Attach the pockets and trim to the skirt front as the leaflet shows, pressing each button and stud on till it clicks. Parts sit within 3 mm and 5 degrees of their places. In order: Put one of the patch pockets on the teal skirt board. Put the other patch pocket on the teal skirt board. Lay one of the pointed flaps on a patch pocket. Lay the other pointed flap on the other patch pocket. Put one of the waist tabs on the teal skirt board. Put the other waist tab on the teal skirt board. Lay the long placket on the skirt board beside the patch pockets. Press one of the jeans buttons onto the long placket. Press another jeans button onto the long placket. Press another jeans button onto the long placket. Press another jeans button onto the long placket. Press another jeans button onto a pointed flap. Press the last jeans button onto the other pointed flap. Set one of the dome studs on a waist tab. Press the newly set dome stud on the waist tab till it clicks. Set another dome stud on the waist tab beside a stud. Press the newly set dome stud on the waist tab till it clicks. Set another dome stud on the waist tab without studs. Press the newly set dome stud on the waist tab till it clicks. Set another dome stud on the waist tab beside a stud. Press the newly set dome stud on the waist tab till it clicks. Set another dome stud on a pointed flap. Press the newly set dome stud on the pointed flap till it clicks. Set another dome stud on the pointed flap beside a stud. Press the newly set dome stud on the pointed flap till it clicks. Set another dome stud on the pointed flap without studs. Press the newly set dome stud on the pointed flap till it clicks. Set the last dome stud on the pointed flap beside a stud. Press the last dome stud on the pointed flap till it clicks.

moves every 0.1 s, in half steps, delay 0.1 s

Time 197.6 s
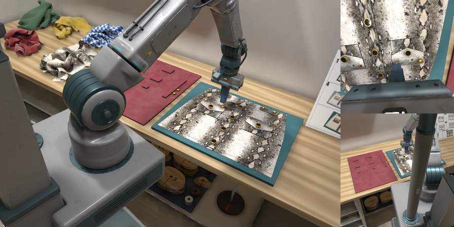C540 R556667477499600501418499557000e521545427

R434476532500566500500
R433486534500568500523
R434494532500570500500e449488533
R436498533500570500500
R435502530500570500500
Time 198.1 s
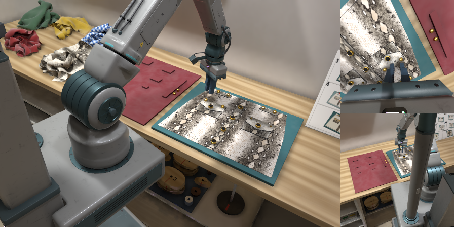C540 R541661485499600501458498591023e508538434

R435504530500568500500
R434506532500568500500
R434508532500568500500
R434512532500568500500
R436514533500564500500
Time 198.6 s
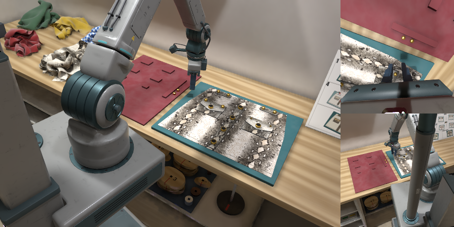C540 R524662492499600501517499599023e494538443

R442518529500550500500
R450518524500534500500
R462516518500518500500
R475510511
R488506505
